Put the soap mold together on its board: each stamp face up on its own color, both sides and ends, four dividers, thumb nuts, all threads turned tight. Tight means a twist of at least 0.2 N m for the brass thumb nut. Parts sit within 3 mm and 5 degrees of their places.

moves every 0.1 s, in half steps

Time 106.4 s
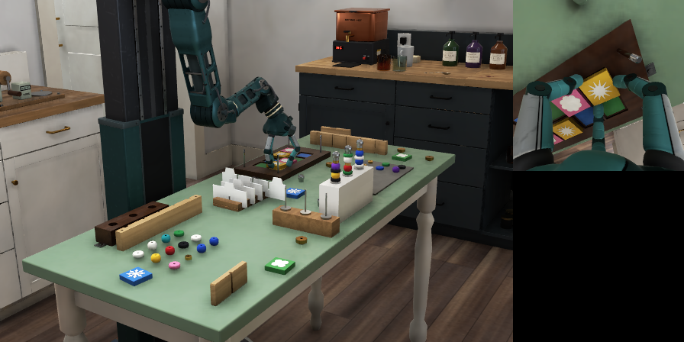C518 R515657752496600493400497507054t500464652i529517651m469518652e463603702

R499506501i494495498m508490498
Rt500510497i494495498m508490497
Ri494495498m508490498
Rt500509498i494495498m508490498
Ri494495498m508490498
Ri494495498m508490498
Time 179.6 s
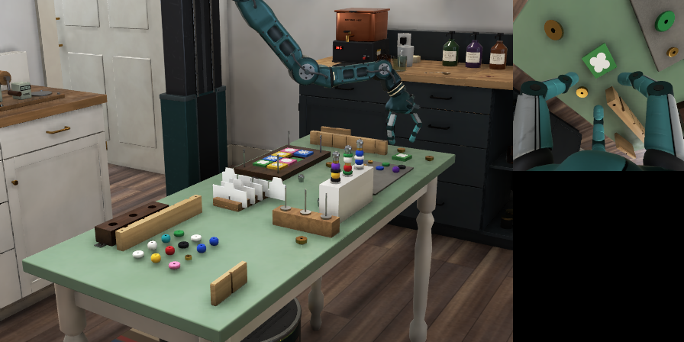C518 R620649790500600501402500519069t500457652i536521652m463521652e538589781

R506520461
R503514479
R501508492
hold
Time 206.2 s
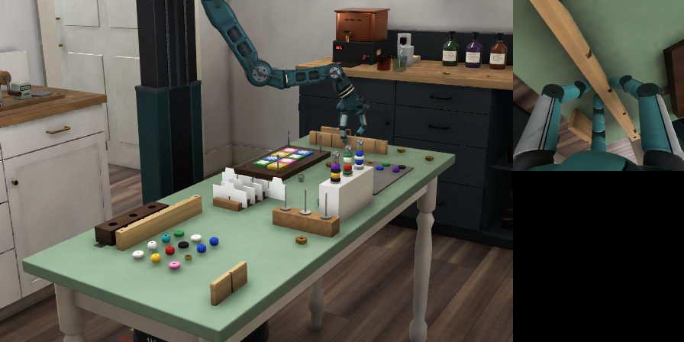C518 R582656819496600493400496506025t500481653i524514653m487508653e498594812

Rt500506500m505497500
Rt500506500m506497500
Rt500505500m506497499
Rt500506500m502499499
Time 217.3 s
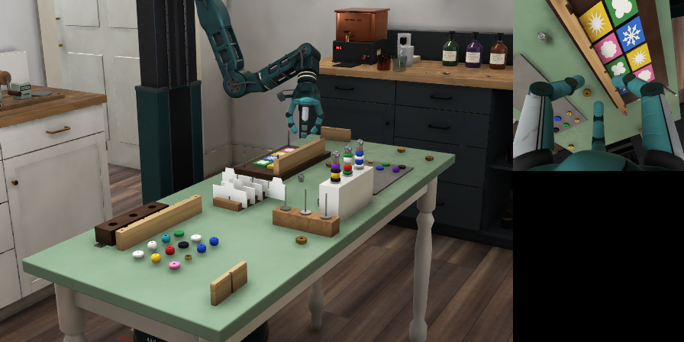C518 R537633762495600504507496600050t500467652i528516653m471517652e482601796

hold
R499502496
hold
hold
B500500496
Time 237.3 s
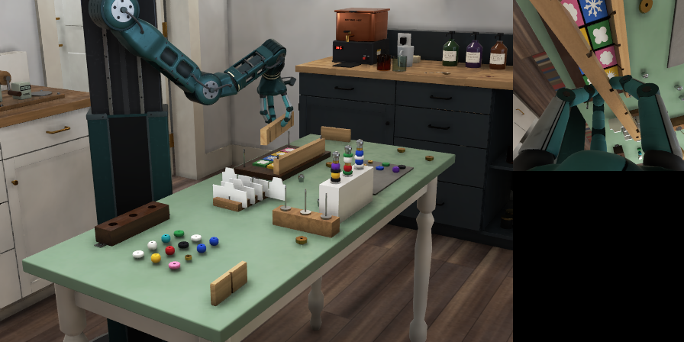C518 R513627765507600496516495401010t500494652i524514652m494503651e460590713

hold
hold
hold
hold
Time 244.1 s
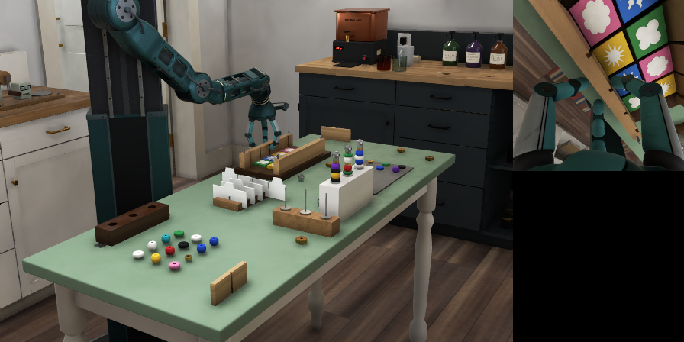C518 R505651784506600496490497401045t500471652i527516652m473515652e453590722

Ri501500500
Rt500501500m501499500
Rt500501500
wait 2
R502486500
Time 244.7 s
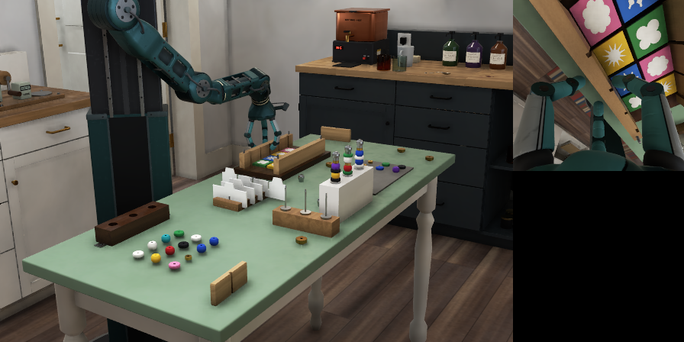C518 R505651784506600496490497401048t500468652i528516652m472516652e453590722

R506468496500502502500t500502500i498499500m502499500
R524454478500508502500t500505500i496498500m504498500
R548450456502514500500
R570454428502520500500t500504500i496498500m504498500
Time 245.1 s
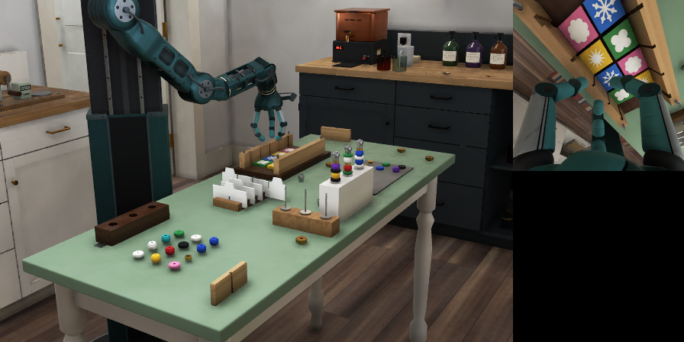C518 R512641777505600497483498401040t500473652i525514652m475514652e455590719

R584462406500526500500t500503499i496498499m504498499
R588466394500530500500t500509497i489494496m511494496
R584466390502530500500t500501500i498499500m501499500
R578466386502530500500t500505499i494496498m506496498
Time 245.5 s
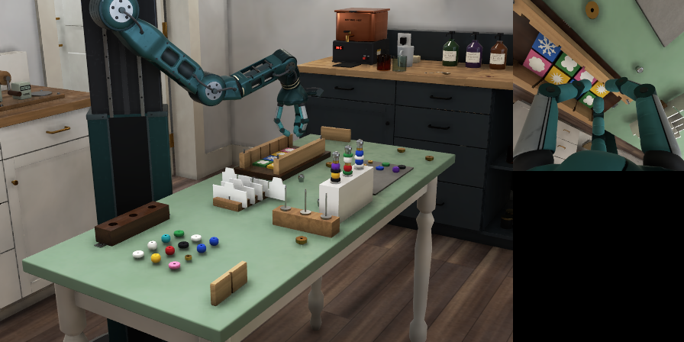C518 R531632754504600498462500408027t500478651i518511651m481511651e464589709

R572466382502530500500t500496502i505503502m496503502
R564466378500530500500
R560466374500530500500
R552466370502530500500i502501501
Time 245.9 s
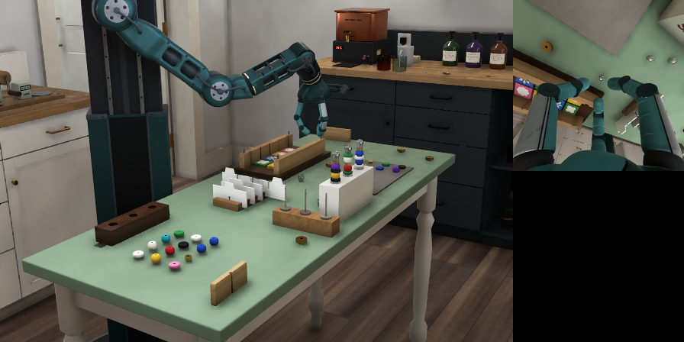C518 R543625730504600498444500417033t500475652i522513652m479512652e471587697

R544466368502528500500t500499500
R536468368500528500500
R530466366500530500500
R522466364500530498500
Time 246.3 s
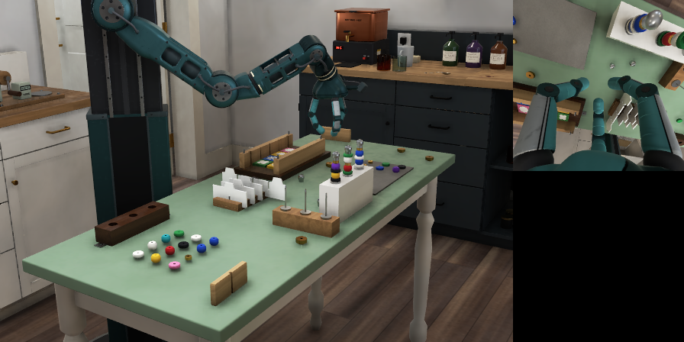C518 R552617697503600499425502434035t500474652i522513652m478513652e475585684

R516468362500530498500
R508474360502530500500
R502482358502530500500
R494490358500530498500
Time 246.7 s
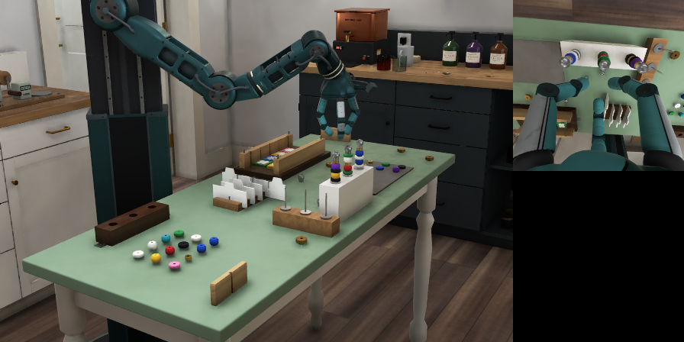C518 R553611666504600500412503453035t500474652i522513652m478513652e477583669

R486498360500530498500
R476506360500530500500
R470514362500530500500
R464528366500530498500
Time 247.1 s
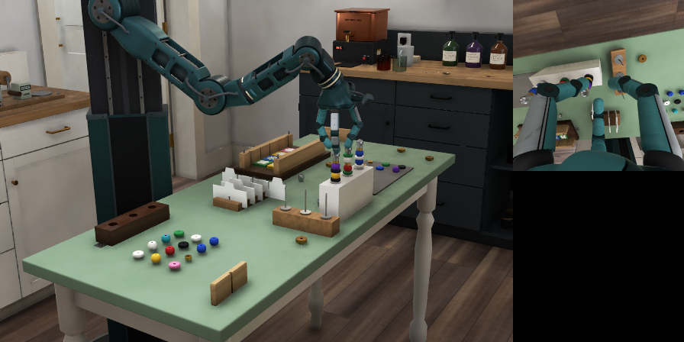C518 R548613635505600499403504474035t500474652i522513652m478513652e473584655

R458540370500528498500
R450544372500528498500
R444542374500530498500
R438542378500530498500
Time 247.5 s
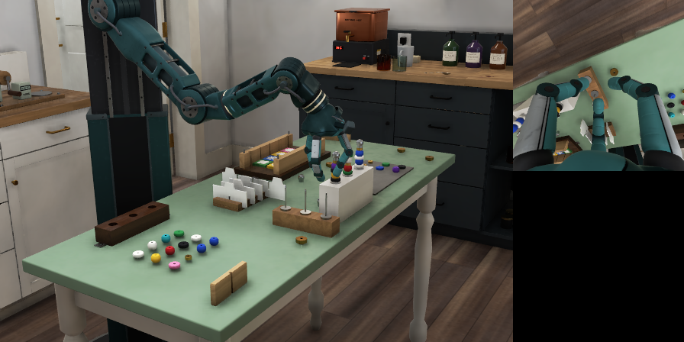C518 R536622607506600499400506496035t500474652i522513652m478513652e464587643

R432542382500528498500
R424544386500528498500
R420544390500528498500
R414542394498530498500
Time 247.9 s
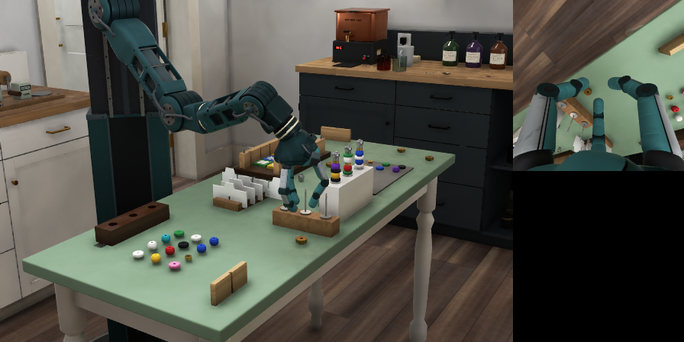C518 R520631582507600498402507518035t500474652i522513652m478513652e454589633

R408542398498530500500
R404542404500528500500
R402540408500528498500
R404538420498526498500
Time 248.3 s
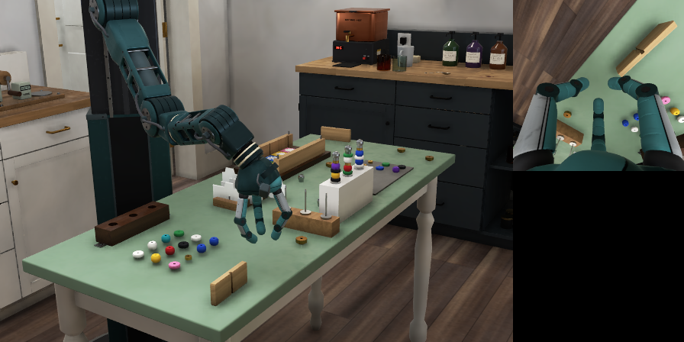C518 R498639561508600497408508539035t500474652i522513652m478513652e444591626

R412536434498524498500
R428530450500518500500
R444524462500514500500
R464520476498510500500
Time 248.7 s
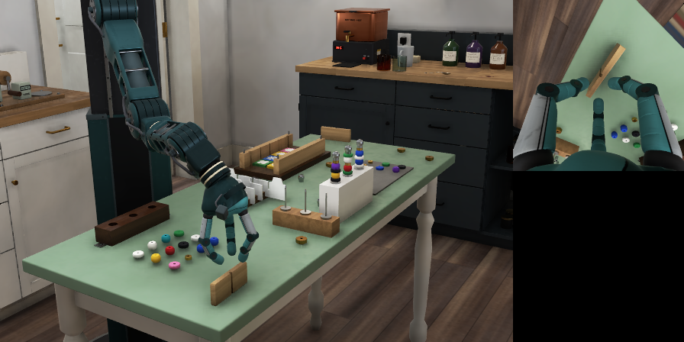C518 R483645551508600496414509551035t500474652i522513652m478513652e436591622

R478518488498506500500
R490510494
hold
hold
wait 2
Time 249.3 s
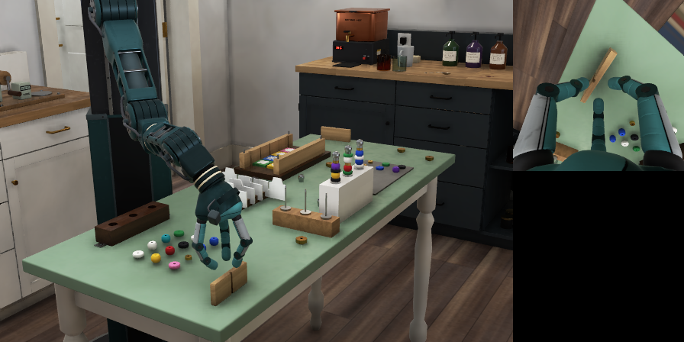C518 R481647550508600495415509552035t500474652i522513652m478513652e434592622

R502512500
R502522498
R502528498
R500530498
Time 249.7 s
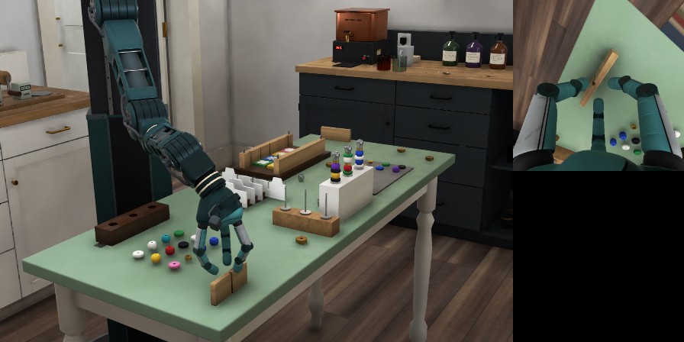C518 R482649550508600495415509552035t500474652i522513652m478513652e435591622

R500528498
R500524498500500500500t500503500i498499500m502499500
R500518498t500505500i496498500m503498500
R500512500t500505500i496497500
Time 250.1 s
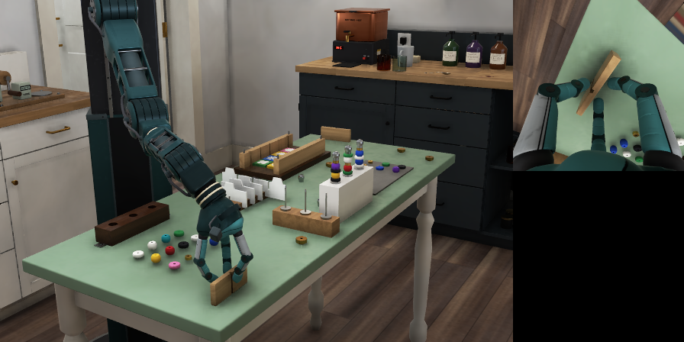C518 R482655550508600495415509552031t500477652i521512653m479512652e435590621

R500508500t500505500i496497500m504498500
Rt500505500i496497500m504498500
Rt500505500i496497500
Rt500505500i495497500m504498500
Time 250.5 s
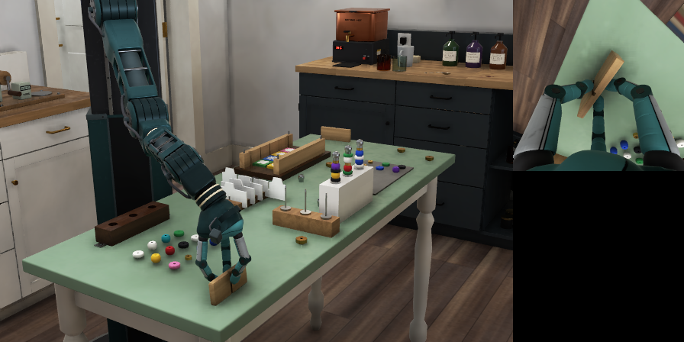C518 R482656550508600495415509552021t500482653i516509653m483510652e435590621

Rt500500499i495497500m504498500
Rt500500499i500500499m504498500
Rm505497500
Rt500501500m505497500
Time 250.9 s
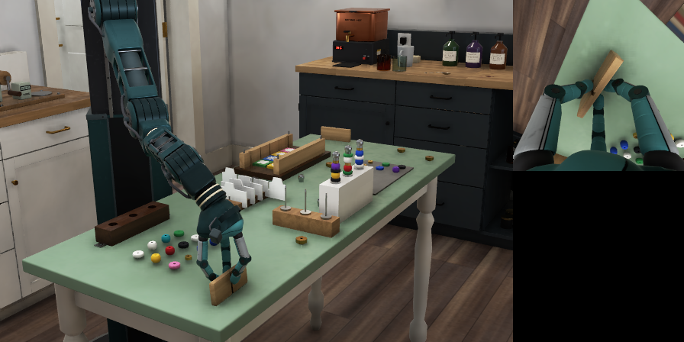C518 R482656550508600495415509552018t500482653i515508652m486508653e435590621

Rm505497500
Rt500504499i496498499m504498498
Rt500509496i490494496m509495494
Rt500514493i485491492m514492490
